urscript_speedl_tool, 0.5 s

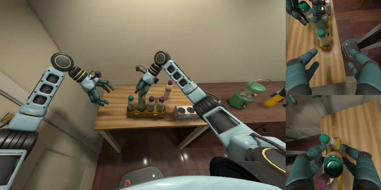R -20 412 402, -53 83 -19, 5 25 97, 30, tips 19 -23 131, 19 23 131, -19 28 132, -19 -28 132. L -186 375 328, 57 82 -6, -10 0 -100, 76, tips 19 46 131, 19 -46 132, -19 -46 131, -19 46 131. Base. Head -12 48. Camera 618, 0 75 67, 100 0 0

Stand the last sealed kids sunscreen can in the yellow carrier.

speedl(in_tool([-0.049, -0.036, 0.090, -0.39, 0.00, -0.23]), a=5) # right
rq_move(186) # right
set_thumb([0.000, 0.000, 0.000]) # right
set_index([0.000, 0.000, 0.000]) # right
set_middle([0.000, 0.000, 0.000]) # right
set_ring([0.000, 0.000, 0.000]) # right
speedl(in_tool([0.000, 0.000, 0.000, 0.00, 0.00, 0.00]), a=5) # left
rq_move(81) # left
set_thumb([0.000, 0.000, 0.000]) # left
set_index([0.000, 0.000, 0.000]) # left
set_middle([0.000, 0.000, 0.000]) # left
set_ring([0.000, 0.000, 0.000]) # left
set_base([0.000, 0.000, 0.000])
set_head([0.00, 0.00])
